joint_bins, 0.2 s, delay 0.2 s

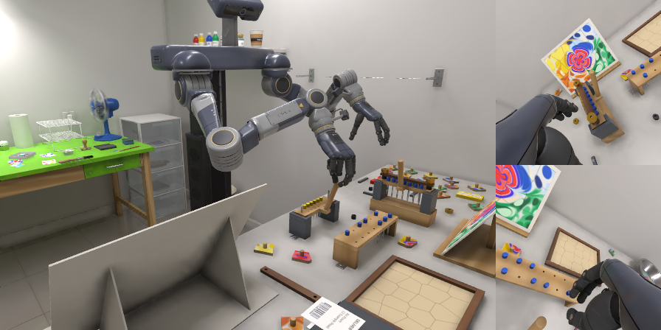R joints 16 64 -70 92 26 -102 74, 538 -52 196, -1 0 -100, 96 -28 -1, 13, tips 15 33 124, 23 61 125, 6 61 125, -10 40 64, -22 39 59. L joints 67 63 -65 118 51 -92 33, 462 270 249, 0 0 -100, -100 0 0, 96, tips 15 12 123, 21 -106 124, 4 -106 125, -13 -107 122, -28 -104 102. Torso joints 616. Base. Camera 958 -848 509, -67 68 -29, 71 70 -1

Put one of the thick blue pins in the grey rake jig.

130 119 122 108 118 147 132 34 128 128 128 128 128 128 128 128 128 128 128 128 128 128 128 128 127 128 128 128 128 128 255 128 128 128 128 128 128 128 128 128 128 128 128 128 128 128 129 128 128 128
